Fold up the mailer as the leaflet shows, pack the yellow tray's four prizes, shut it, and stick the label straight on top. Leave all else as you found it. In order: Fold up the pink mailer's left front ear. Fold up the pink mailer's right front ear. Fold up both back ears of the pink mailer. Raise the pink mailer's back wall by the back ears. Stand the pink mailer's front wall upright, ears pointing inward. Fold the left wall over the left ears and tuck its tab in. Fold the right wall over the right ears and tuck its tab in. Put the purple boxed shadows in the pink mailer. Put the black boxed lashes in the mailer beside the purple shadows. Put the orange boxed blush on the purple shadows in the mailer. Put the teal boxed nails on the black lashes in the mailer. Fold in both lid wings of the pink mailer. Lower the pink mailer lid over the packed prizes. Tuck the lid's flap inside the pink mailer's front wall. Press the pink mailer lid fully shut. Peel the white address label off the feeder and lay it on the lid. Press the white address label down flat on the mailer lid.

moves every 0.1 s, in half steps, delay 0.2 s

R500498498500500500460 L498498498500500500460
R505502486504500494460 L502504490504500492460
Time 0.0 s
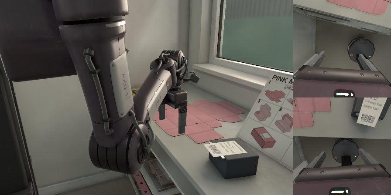C518 R520579419500600500545500411110e488548337 L458564492500600500546500411110e387482488

R516504469509500484460 L511510477509500482460e465530468
R525508445513500473500 L520520459516500469500e441560433
R536510426518500467460 L533528442522502457500e417578392
R536510422515500471460 L537528434524500455460
R533508430511500479460 L537526438520500461460
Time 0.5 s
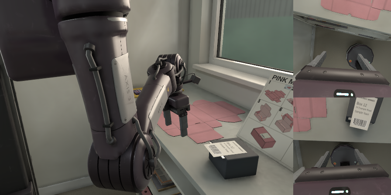C518 R525581411515599507545500411073e490548326 L462568487517598508545500411095e379488480

R533508438507500484460 L535526444516500467460
R535510436504500490463 L537528444515500471460e463530360
R537510430 L537530438513500475460e480530373
R540510422 L537532432511498479470
R542508418500500502500 L540536426511498482500
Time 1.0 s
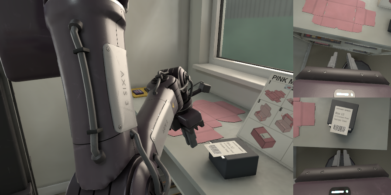C518 R535584392530594515546500411001e492543299 L472576470547585523545499411023e363502445

R542510420498500506500 L540536426509500488500e520546455
R536510428494500508500 L535532434504502494500e523544471
R529508443494500508500 L528526449502500496500e524536469
R522506459496500506500 L524518463502500496500
R513506473498502504500 L515512475
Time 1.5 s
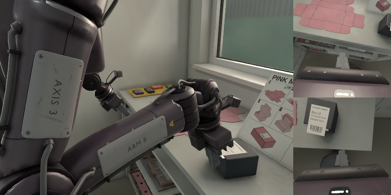C518 R545586371526596514546500411000e465543303 L483585451556578529545500411000e367513426

R505502486498502502500 L505506486
hold
hold
hold
hold
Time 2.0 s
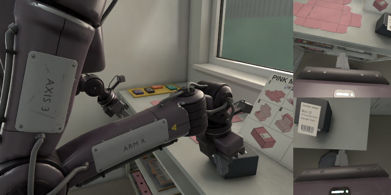C518 R548587366523597512545500411000e460544310 L485587447557577529545500411000e370517422

hold
B501504499
B504511498
B507520497
B510529495
B512537493
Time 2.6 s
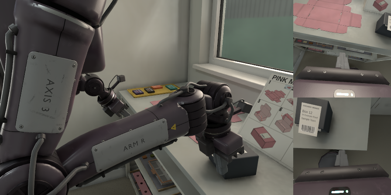C518 R547587367523597512545500411000e460544312 L485587448557577529545501411000e369517424

B515544492
B517549491
B519554490
B520558490
B521561489
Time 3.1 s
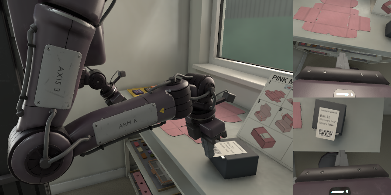C518 R544587387524597511543500410000e455544333 L484587469558577528543500410000e368517448

B521562489
B521563489
B521562489
B521560489
B520557489
